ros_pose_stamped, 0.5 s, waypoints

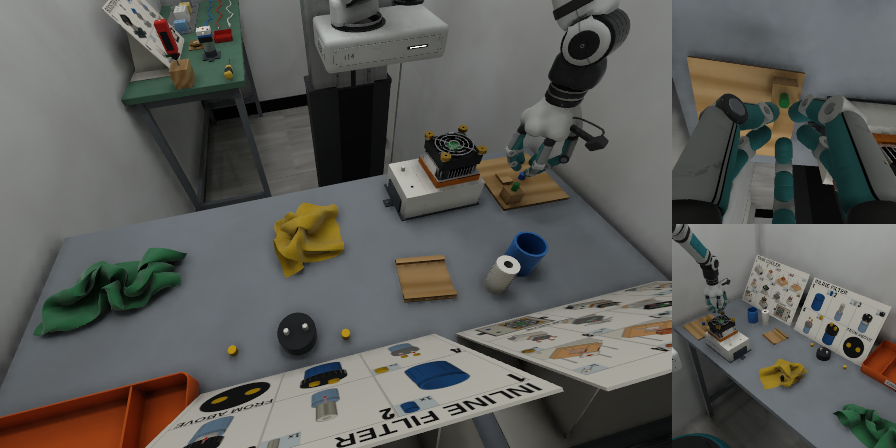R 534 264 118, 0 0 -100, -73 -68 -1, 26, tips 0 -21 147, 20 -7 146, 12 17 147, -12 17 146, -20 -7 146. Base. Camera 979 -234 578, -64 9 -76, 20 98 -6
pose: {position: {x: 0.5336, y: 0.2640, z: 0.1181}, orientation: {x: -0.916, y: 0.400, z: -0.001, w: 0.003}}
gripper: {position: 0.0256}
thumb: {thumb_x: 0.0000, thumb_y: -0.0208, thumb_z: 0.1467}
index: {index_x: 0.0198, index_y: -0.0066, index_z: 0.1463}
middle: {middle_x: 0.0123, middle_y: 0.0169, middle_z: 0.1466}
ring: {ring_x: -0.0124, ring_y: 0.0166, ring_z: 0.1464}
little: {little_x: -0.0196, little_y: -0.0068, little_z: 0.1464}
base: {forward: 0.0000, left: 0.0000, turn_left: 0.000}

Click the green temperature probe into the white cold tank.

pose: {position: {x: 0.5317, y: 0.2638, z: 0.0627}, orientation: {x: -0.916, y: 0.400, z: 0.000, w: 0.001}}
gripper: {position: 0.0252}
thumb: {thumb_x: 0.0000, thumb_y: -0.0198, thumb_z: 0.1467}
index: {index_x: 0.0201, index_y: -0.0066, index_z: 0.1465}
middle: {middle_x: 0.0118, middle_y: 0.0161, middle_z: 0.1467}
ring: {ring_x: -0.0127, ring_y: 0.0168, ring_z: 0.1465}
little: {little_x: -0.0200, little_y: -0.0068, little_z: 0.1465}
base: {forward: 0.0001, left: -0.0001, turn_left: 0.000}
